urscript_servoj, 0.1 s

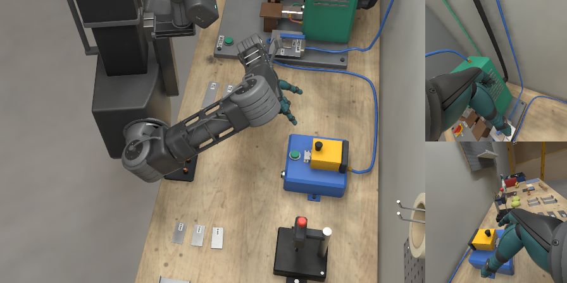R joints 118 -5 -114 99 -90 115 35, 470 -12 225, 73 -19 -65, -26 -97 0, 72, tips 15 -12 123, 15 106 123, 7 43 74, -10 40 66. L joints -27 136 51 100 93 -84 87, 556 291 426, 11 -7 -99, -73 -68 -4, 96, tips 15 12 123, 21 -106 124, 4 -106 125, -13 -107 122. Torso joints 379. Base. Camera 254 -997 1537, -3 56 -83, 100 -4 -6
servoj([2.0607, -0.0944, -1.9842, 1.7336, -1.5677, 2.0048, 0.6166]) # right
rq_move(64) # right
set_thumb([0.015, -0.012, 0.123]) # right
set_index([0.015, 0.106, 0.123]) # right
set_middle([0.007, 0.043, 0.074]) # right
set_ring([-0.010, 0.040, 0.066]) # right
servoj([-0.4771, 2.3702, 0.8832, 1.7373, 1.6202, -1.4732, 1.5242]) # left
rq_move(0) # left
set_thumb([0.015, 0.012, 0.123]) # left
set_index([0.021, -0.106, 0.124]) # left
set_middle([0.004, -0.106, 0.125]) # left
set_ring([-0.013, -0.107, 0.122]) # left
set_torso([0.379])
set_base([0.000, 0.000, 0.0000])

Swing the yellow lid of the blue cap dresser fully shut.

halt
